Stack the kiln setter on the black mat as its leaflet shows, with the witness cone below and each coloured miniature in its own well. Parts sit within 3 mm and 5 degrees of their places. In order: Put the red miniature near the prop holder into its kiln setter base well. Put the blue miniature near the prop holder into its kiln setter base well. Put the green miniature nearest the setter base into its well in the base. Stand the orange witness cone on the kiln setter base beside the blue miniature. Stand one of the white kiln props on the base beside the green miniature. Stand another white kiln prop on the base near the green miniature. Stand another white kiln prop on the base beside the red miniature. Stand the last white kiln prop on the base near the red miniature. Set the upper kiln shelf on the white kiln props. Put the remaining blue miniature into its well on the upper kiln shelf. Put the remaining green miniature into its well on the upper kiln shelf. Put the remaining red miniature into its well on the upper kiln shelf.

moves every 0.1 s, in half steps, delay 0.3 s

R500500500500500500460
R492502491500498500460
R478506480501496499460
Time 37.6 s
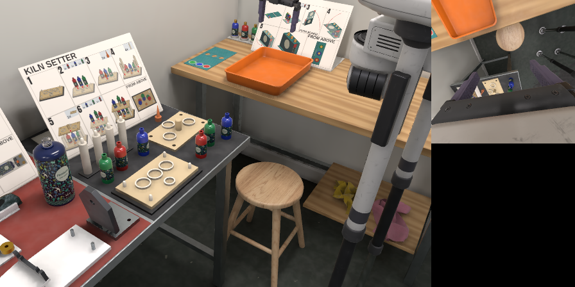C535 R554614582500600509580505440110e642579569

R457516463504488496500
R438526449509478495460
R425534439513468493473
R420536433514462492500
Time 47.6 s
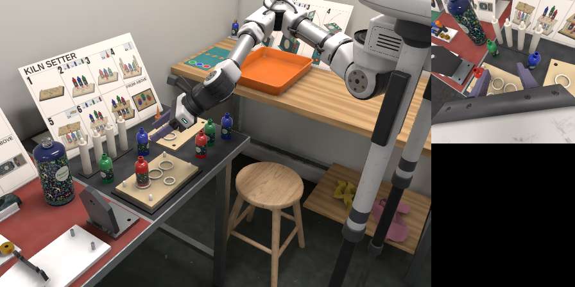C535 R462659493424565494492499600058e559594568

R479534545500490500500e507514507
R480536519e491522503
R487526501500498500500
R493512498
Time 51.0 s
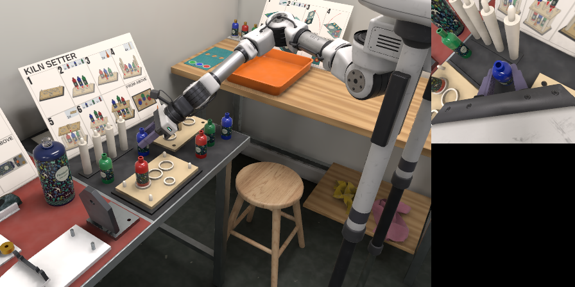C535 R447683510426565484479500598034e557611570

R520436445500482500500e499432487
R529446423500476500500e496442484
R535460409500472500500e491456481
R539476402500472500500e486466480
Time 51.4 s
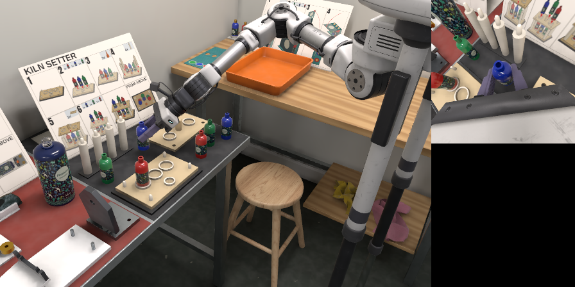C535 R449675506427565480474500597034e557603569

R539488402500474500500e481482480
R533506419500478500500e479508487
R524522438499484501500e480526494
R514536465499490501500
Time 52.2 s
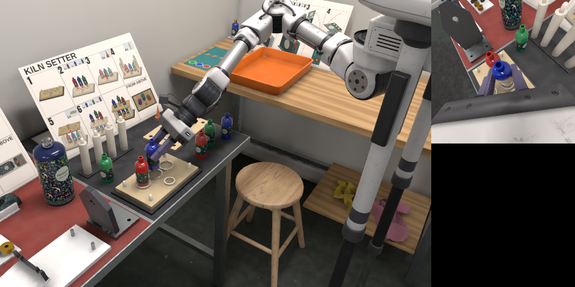C535 R461674476436565459447500585034e551599564

hold
hold
hold
R501500501
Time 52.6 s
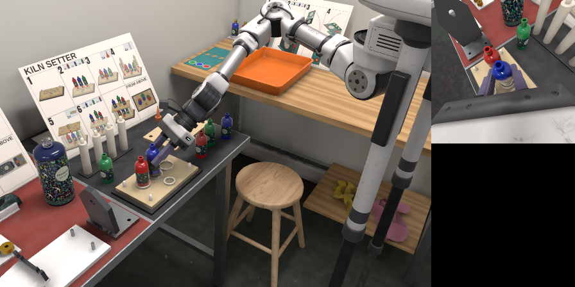C535 R461675476436565459446500584034e550601564

R501506501
R501510501
R501512501
R501510501
R500510500
R500508500
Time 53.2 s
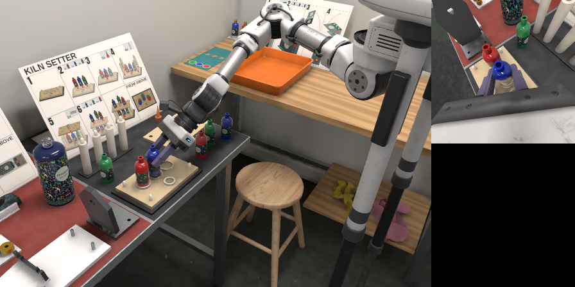C535 R461677476436565459446500584034e551602564

hold
R500502500
hold
hold
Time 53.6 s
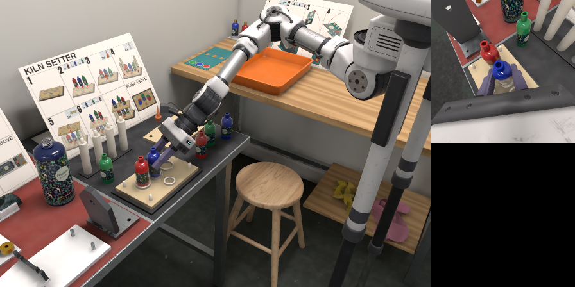C535 R461679476436565459446500584034e551605565

R500500500500500500524
hold
hold
hold
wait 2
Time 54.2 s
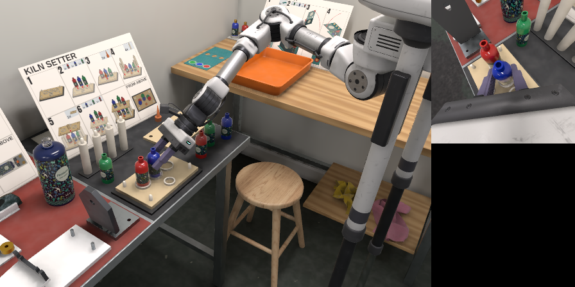C535 R461679476436565459446500584045e550605565

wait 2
R510480505e511474506
R518456513e521446505
R516430520501500499500e528410498
R504418524e530398488
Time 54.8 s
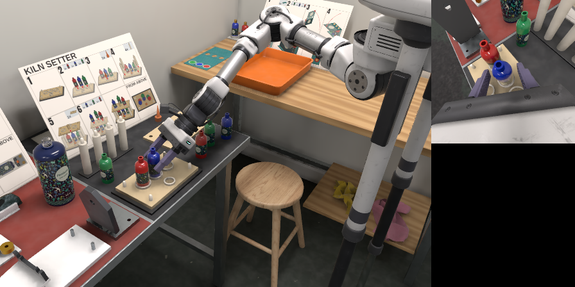C535 R461679476436565459446500584058e550605565

R470420523502498496500e512412475
R436436519503498494500e490448469
R409458512503500494500e465506475
R401486503503500494500e448552480
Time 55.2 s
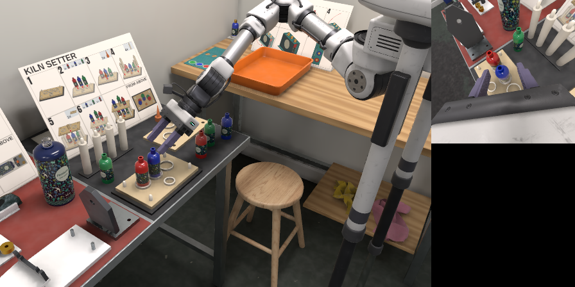C535 R463664481436566460447500585058e556589564

R410524495502500493500
R425550488
R451556486503500497500
R471546489
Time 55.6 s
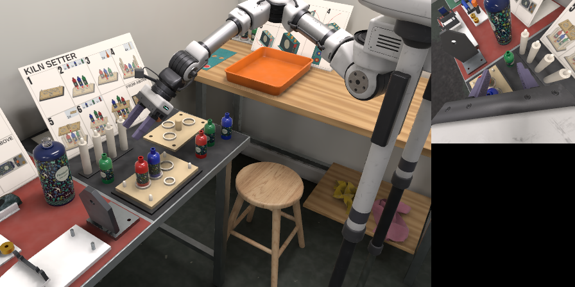C535 R444656482439569461446500584058e550588559

R486528494
R494514497
hold
R500502500
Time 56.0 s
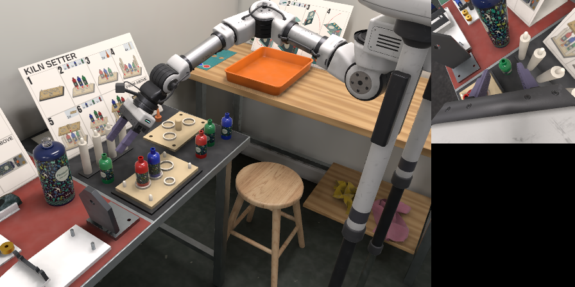C535 R434667480440570462446500584058e539599553

hold
hold
R493514496
R485528490499502501500
R479540487
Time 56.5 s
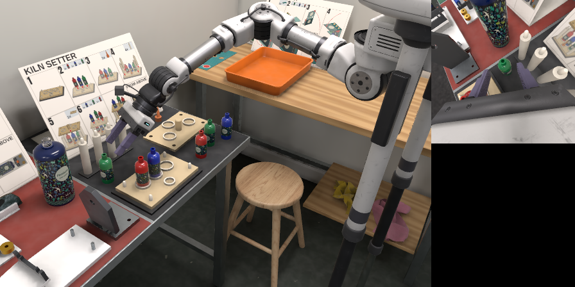C535 R434667480440570462446500584058e539599552

R478544488
R479546487
R481544488
R486536491
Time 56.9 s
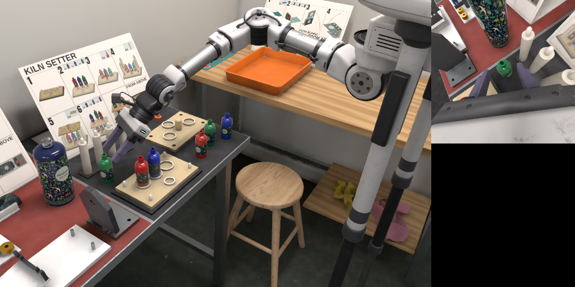C535 R430674477439570462447500585058e535605549

R492526494500502500500
R494512497
hold
R500500500
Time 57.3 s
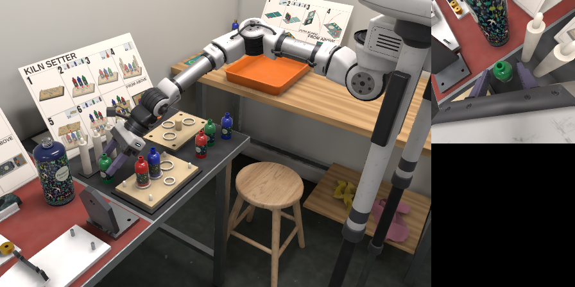C535 R427682475439569462447500585058e532610546

hold
R500500500500500500460
R500500500500500500460
R500500500500500500460
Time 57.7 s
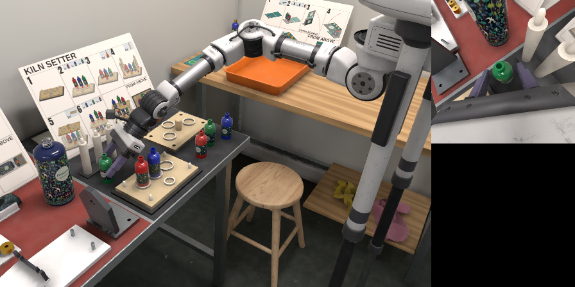C535 R427682475439569462447500585058e532611545

hold
R500500500500500500460
R500500500500500500460
R500500500500500500490
R500500500500500500490
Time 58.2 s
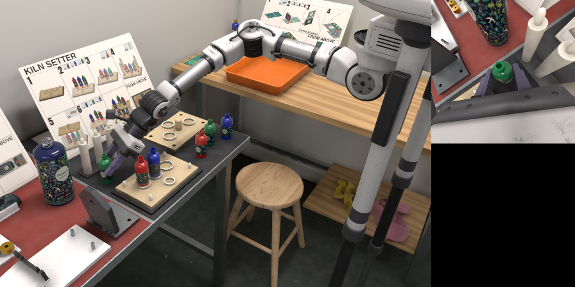C535 R427682475439569462448500585035e532611545

R500500500500500500490
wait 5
R500480500
R504456502
R521430508501502501500
R542420512
R560418517500502500500e546424537
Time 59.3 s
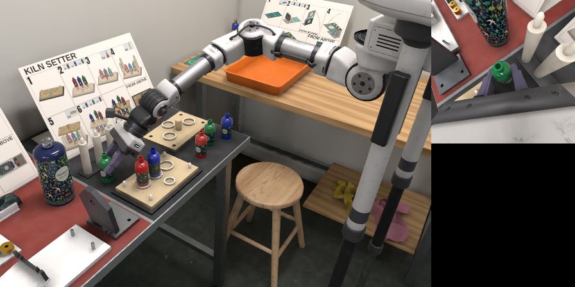C535 R427680475439569462448500585034e532610546

R573424519500504500500e556422538
R581430522500504500500e564444547
R586434524499504499500e571472557
R588442526499504499500e573496563
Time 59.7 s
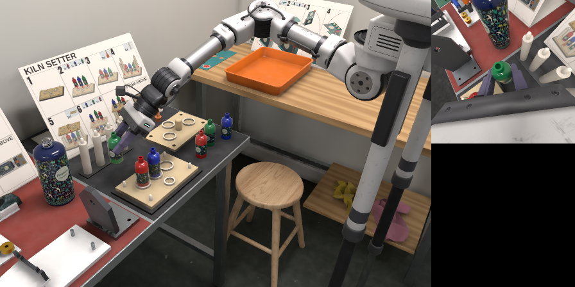C535 R437664478438569464449499586034e539597551

R588450526500504500500e573492554
R581474522500504500500
R569504517
R548544513499502499500
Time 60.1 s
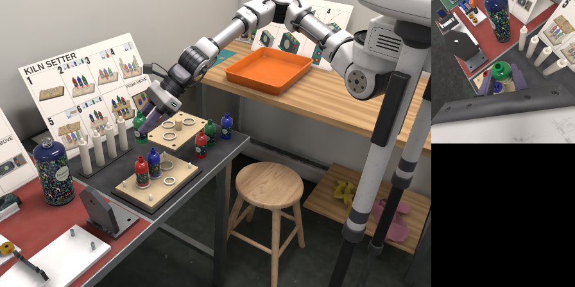C535 R455652483437570466452500588034e553589562

R527576508
R511592503
R503590500e484568507
R501570499
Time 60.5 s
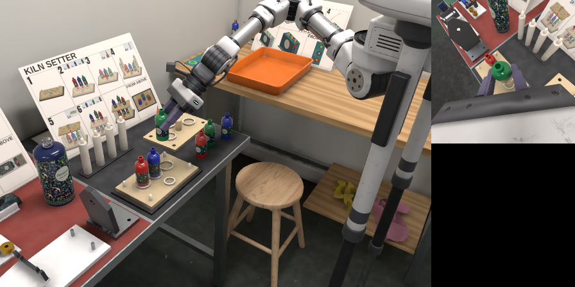C535 R468656486437570467454500589034e564590570

R501548499
R500526500
R499514501
hold
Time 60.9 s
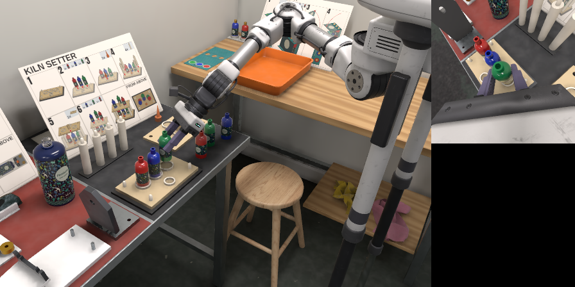C535 R469672486437570467454501589034e561604572

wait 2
R500502500
R500506500
R500510500
R500510500
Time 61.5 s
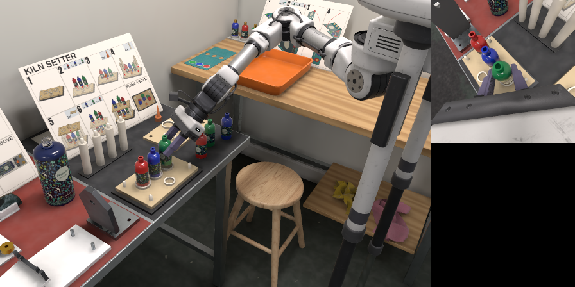C535 R469675487437570467454500589034e561607572

R501510499500502500500
R501510499
R500510500
R499510501
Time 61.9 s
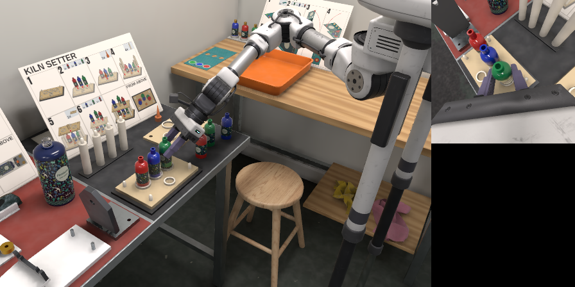C535 R469677487437570467454500589034e561610572

R500508500
hold
hold
R500500500
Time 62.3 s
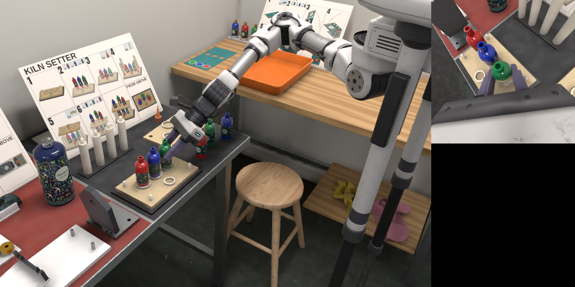C535 R469679487437570467454500589034e561611572

hold
hold
hold
R500500500500500500512
hold
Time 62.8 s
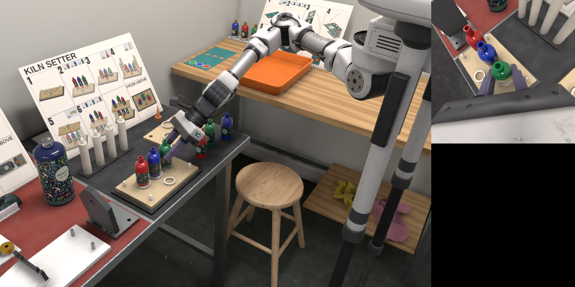C535 R469679487437570467454500589034e561611572

hold
hold
hold
hold
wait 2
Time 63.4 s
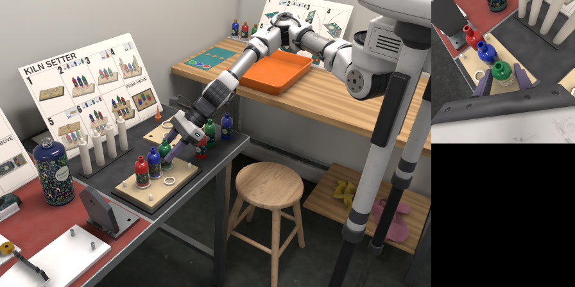C535 R468679487437570467454500589046e561611572

R510482505500502500500
R518460513500506500500
R525436532501524499500e531466515
R525424550501542499500e532460511
R514430570501554499500e527466508
R501448582500560497500e514478503
R489466587500562497500e500480497
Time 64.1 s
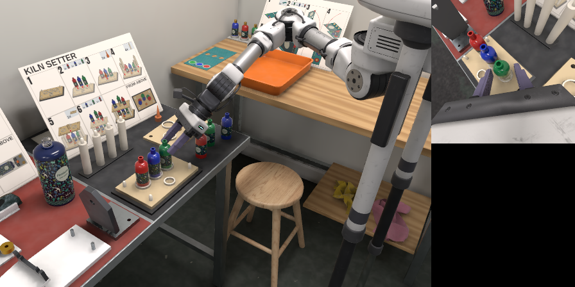C535 R472672490435571472461500592046e565607574

R482484589501560499500e489486491
R476498586501560499500
R474504583500560497500
R474510580499562499500
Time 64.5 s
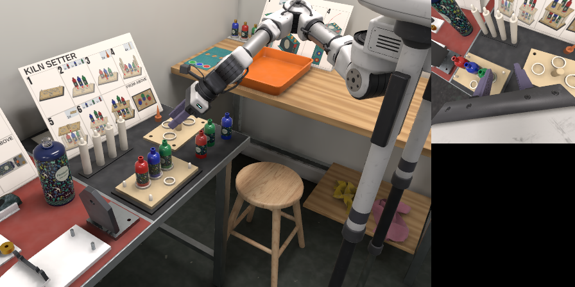C535 R473660505430572501501500600046e568602575

R474514577499562499500
R474518577500560497500
R475520579500560497500
R477524580499560499500e458514473
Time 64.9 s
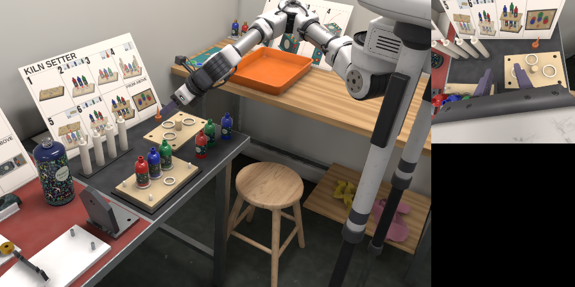C535 R467660525439572533548500588046e561603571

R477530580499560499500
R475538579499556499500
R478546573499550499500
R486546555499534499500
